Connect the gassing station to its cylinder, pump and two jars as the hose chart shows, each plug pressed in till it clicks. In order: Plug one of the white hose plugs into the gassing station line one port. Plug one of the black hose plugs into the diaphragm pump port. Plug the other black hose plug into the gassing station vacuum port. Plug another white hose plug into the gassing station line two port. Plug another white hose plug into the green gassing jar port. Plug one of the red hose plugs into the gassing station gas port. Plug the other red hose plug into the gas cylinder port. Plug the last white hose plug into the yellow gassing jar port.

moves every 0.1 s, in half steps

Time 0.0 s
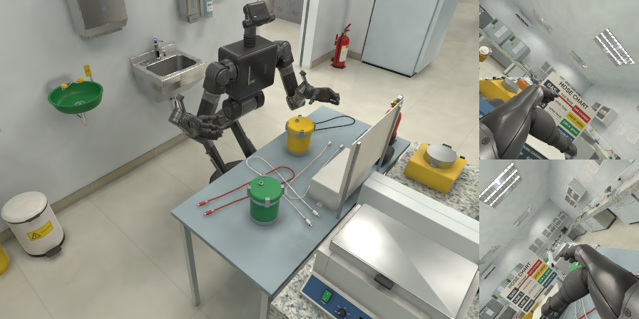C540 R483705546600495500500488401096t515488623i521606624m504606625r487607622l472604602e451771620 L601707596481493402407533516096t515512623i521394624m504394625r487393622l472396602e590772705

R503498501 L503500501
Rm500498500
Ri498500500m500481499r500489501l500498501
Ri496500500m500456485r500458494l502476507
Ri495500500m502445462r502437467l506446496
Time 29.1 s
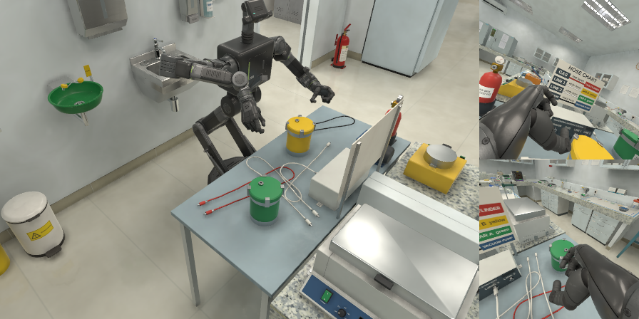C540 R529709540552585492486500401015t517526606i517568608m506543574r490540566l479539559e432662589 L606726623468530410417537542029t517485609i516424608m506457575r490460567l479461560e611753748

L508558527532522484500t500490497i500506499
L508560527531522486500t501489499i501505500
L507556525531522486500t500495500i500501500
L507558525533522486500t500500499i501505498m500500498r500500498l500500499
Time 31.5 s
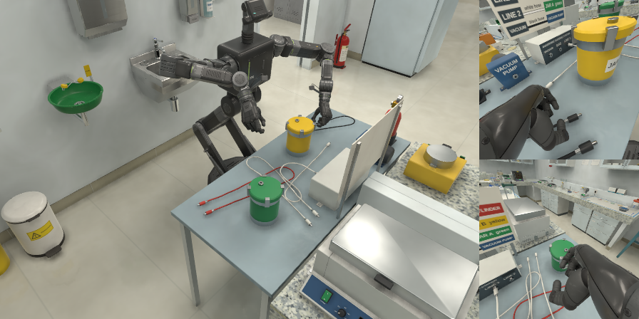C540 R529709540552585492486500401015t517526606i517568608m506543574r490540566l479539559e432662589 L609773641460591486467500594011t518471606i517434608m506456574r490460566l478461559e633715748

hold
hold
hold
L490510497
L483522495
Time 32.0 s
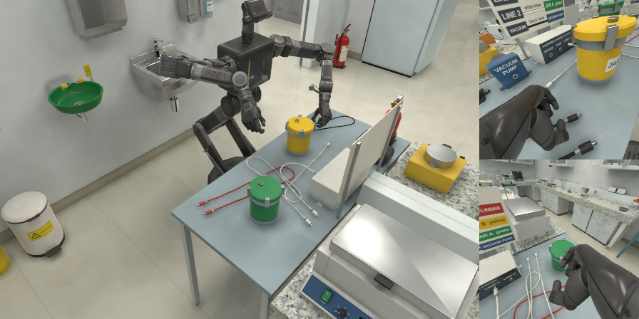C540 R529709540552585492486500401015t517526606i517568608m506543574r490540566l479539559e432662589 L608775641460591486467500594011t518472606i517434608m506456574r490460566l478461559e633715747

L476534494
L478536491
L480536492
L485532495497500499500
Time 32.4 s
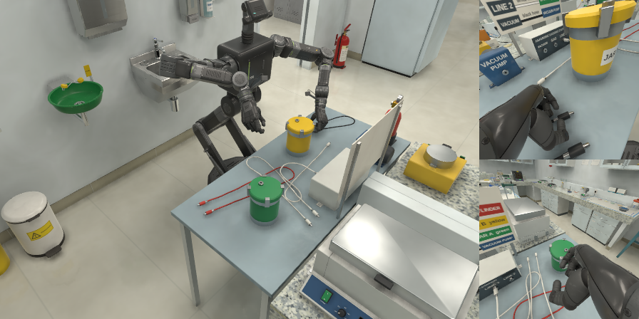C540 R529709540552585492486500401015t517526606i517568608m506543574r490540566l479539559e432662589 L604782639460591486467500594011t518472606i517434608m506456574r490460566l478461559e632720744

L493526498
L496520501t500497500i500503500
L500512500t500495500i501505500
L501506502
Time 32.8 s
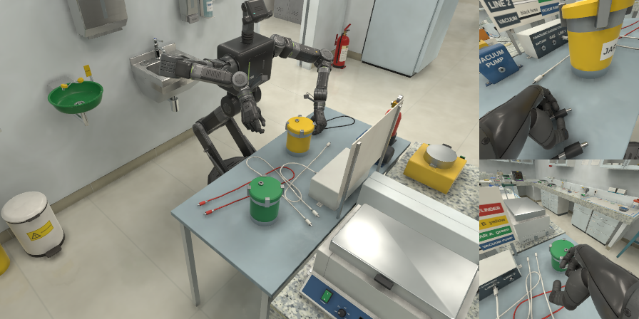C540 R529709540552585492486500401015t517526606i517568608m506543574r490540566l479539559e432662589 L603785639460591485467501594006t518468606i518438608m506456574r490460566l478461559e631723744

L501504502i501505500
Lt499503500i500505500
Lt499503500i499500500
Lt500494497i501507496m500500499r500500498l501500499
